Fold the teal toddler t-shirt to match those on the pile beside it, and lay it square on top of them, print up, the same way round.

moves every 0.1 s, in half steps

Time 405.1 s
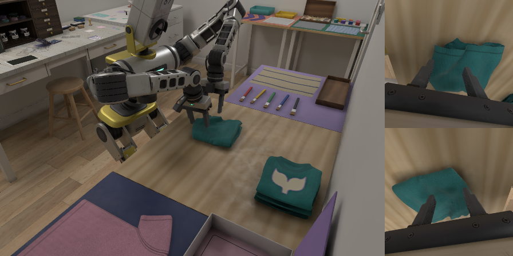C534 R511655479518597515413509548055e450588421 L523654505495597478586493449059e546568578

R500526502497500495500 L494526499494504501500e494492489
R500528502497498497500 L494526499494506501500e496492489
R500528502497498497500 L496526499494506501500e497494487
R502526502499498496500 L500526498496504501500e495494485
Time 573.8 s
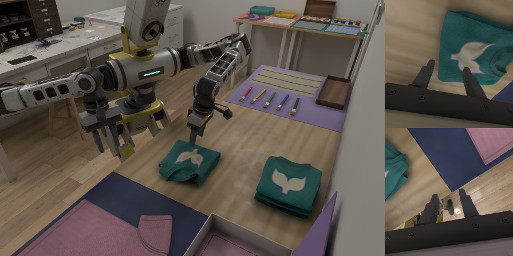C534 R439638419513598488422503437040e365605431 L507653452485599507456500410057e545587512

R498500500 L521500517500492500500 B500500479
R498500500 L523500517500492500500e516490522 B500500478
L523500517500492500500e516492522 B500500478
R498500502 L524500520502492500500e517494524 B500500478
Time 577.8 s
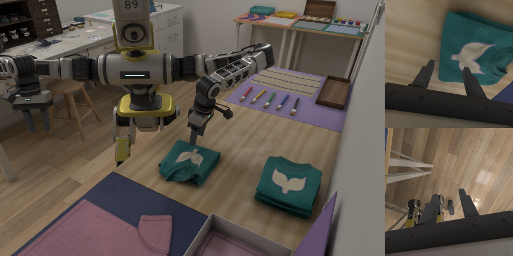C534 R376638441504598483400503492040e320605494 L508653452485599508456500410057e566592500

R504500499500498500500 L507500506 B500500495
R502500498 L507500506500498500500 B500500496
R502500498 L505500505500498500500 B500500497
R503500497 L505500503500498500500
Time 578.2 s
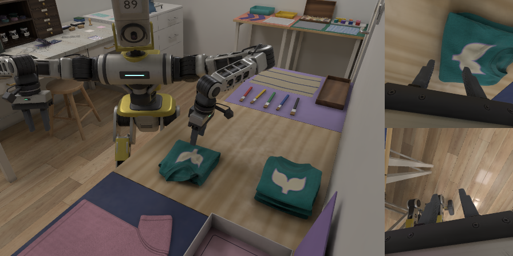C534 R375638442504598483400503492040e320604495 L508653453484599508457500410057e567593500

R503500497 L503500503
R502500498500498500500 L503500503
R502500498
hold
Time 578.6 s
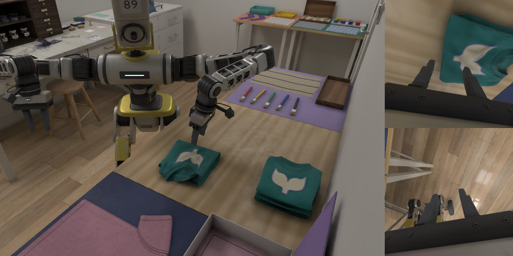C534 R376638441504598483400503491040e320604494 L509653453485599508457500410057e567594501

hold
L500504500
L500508500
L500514500498498502500e506518501
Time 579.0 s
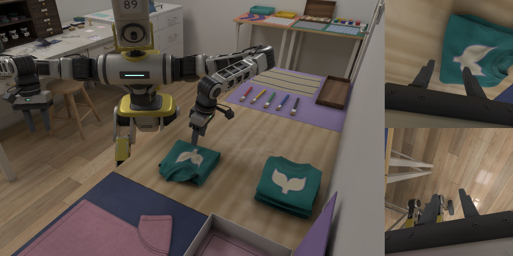C534 R376638441504598483400503491040e320604494 L509654453484599507457500410057e567594501

L500520498496498501500e509524504
L500524498496498501500
L500524498496498501500
L500526498497498503500
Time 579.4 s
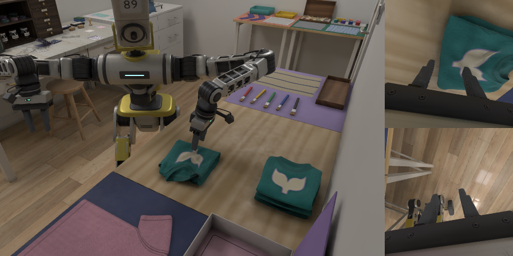C534 R376638441504598483400503491040e320604494 L509658453483599504459497409057e569598501

L500526498497498503500
L500524498496498501500
L500522500496498501500
L500516500e502516500
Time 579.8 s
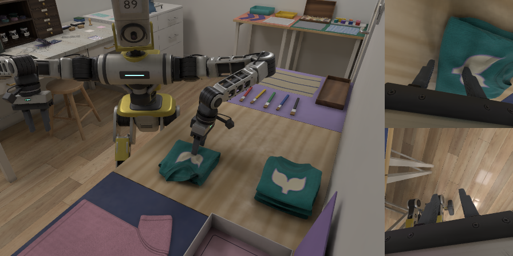C534 R376638441504598483400503491040e320604494 L509664452482598501460494409057e569601502

L500510498e504516501
hold
hold
L500500500
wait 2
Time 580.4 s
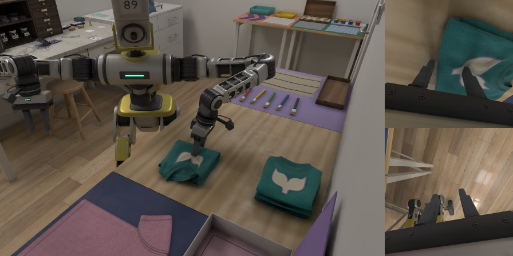C534 R376638441504598483400503491040e320604494 L509665452481598501460493408057e570603502

L500504500498498500500
L500508500
L498510500
L498510500
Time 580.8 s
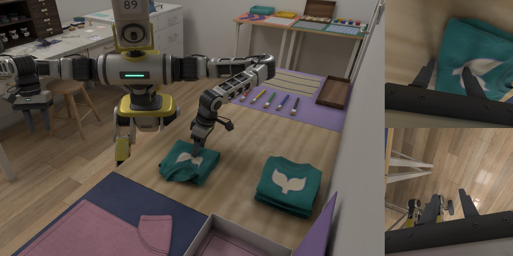C534 R376638441504598483400503491040e320604494 L509667452481598500461493408056e570603502

L500508500
L500506502
L500506502502500500500
hold
hold
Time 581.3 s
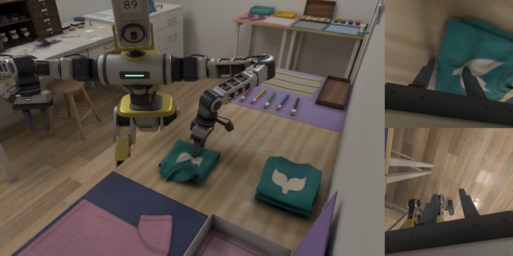C534 R376638441504598483400503491040e320604494 L509667452481598499461492408056e570603502

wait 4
L500506502502500500497
hold
L500504502502500498497
hold
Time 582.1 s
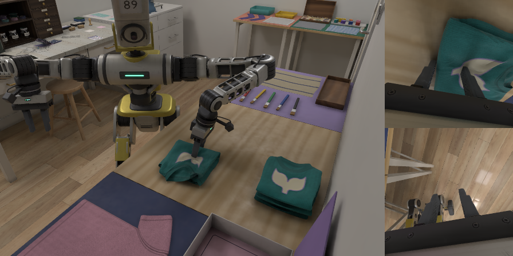C534 R376638441504598483400503491040e320604494 L509667452481598499461492408051e570603502

L502506502502500500497
hold
L501506504504500499497
hold
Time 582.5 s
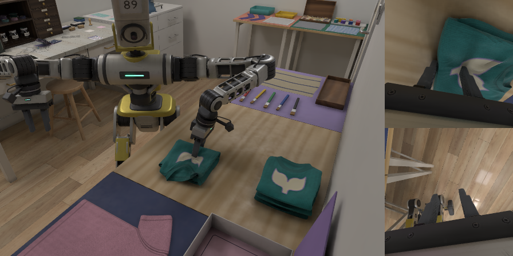C534 R376638441504598483400503491040e320604494 L509667452481598499461492408046e570603502

L501506504502500498497
hold
L501506504504500501497
hold
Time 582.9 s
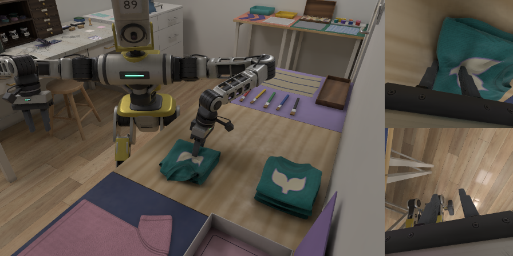C534 R376638441504598483400503491040e320604494 L509667452481598499461492408042e570603502

L502508502502500498497
L500508502502500498500
L501508504502500498497
L501506504
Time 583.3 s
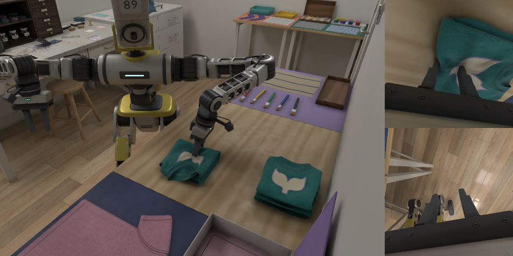C534 R376638441504598483400503491040e320604494 L508667452481598499461491408037e570603502

L501508504504500501497
hold
L501506504504500499497
hold
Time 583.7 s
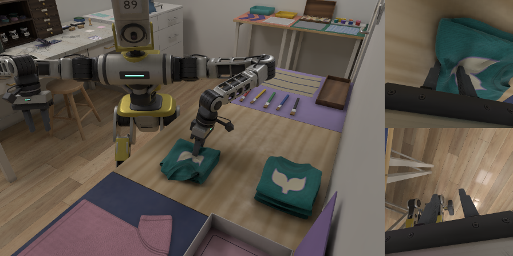C534 R376638441504598483400503491040e320604494 L508667452481598499461492408033e570603502

L501508504502500498497
hold
L501506504504500501497
hold
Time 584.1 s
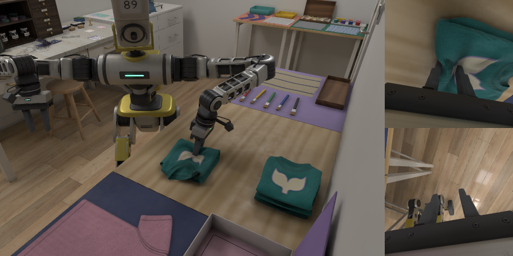C534 R376638441504598483400503491040e320604494 L508667452481598499461491408029e570603502

L501508504502500498497
L501508504502500498500
L501508504504500499497
hold
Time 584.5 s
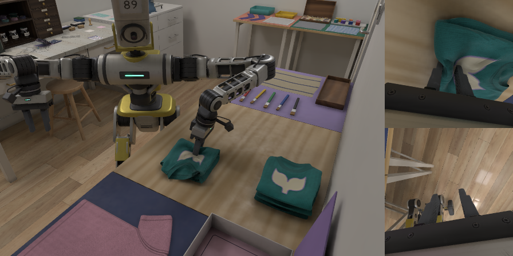C534 R376638441504598483400503491040e320604494 L508667452481598499461491408025e570603502

L501508504502500498497
hold
L501508504504500501497
hold
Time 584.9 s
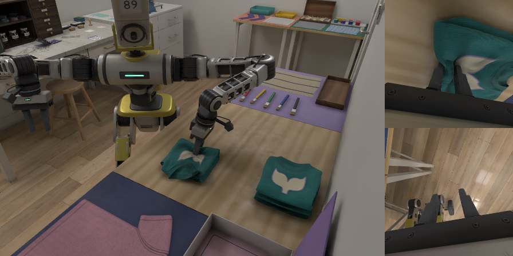C534 R376638441504598483400503491040e320604494 L508667452481598499461492408021e570603502

L503508505502500498497
L503508505502500498500
L501508504504500499497
hold
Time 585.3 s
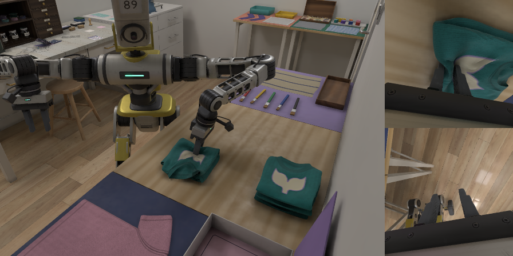C534 R376638441504598483400503491040e320604494 L508666452481598499461492408019e570603502

L501506504502500500497
hold
L502508502502500498497
hold
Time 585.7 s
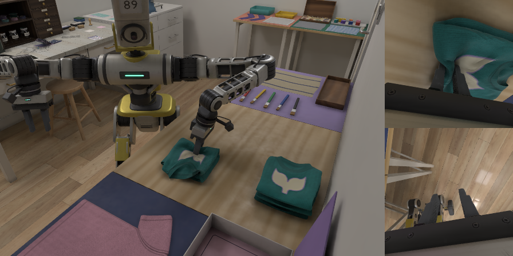C534 R376638441504598483400503491040e320604494 L508666452481598499461491408016e570603502

L501506504504500499497
hold
L502508502502500500497
L502506502
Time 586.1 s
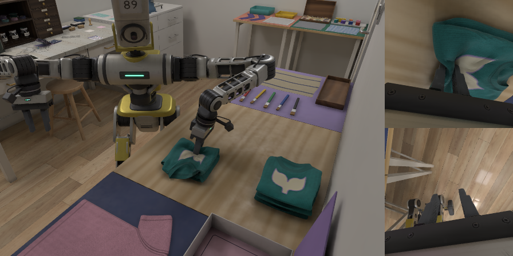C534 R376638441504598483400503491040e320604494 L508666452481598499461492408015e570603502

L501506504502500500497
hold
L502506502502500498497
hold
